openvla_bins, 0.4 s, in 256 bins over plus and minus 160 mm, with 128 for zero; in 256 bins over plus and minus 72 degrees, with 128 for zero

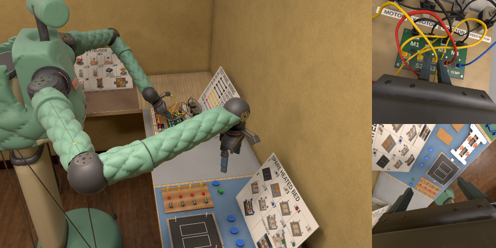R 162 128 1258, -2 82 57, -49 49 -72, 110. L -98 -46 2196, 56 62 55, 18 56 -81, 17. Base. Camera 1246, 2 -83 -56

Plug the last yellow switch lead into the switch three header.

128 128 128 128 128 128 255 122 126 126 128 128 128 50 128 128 128
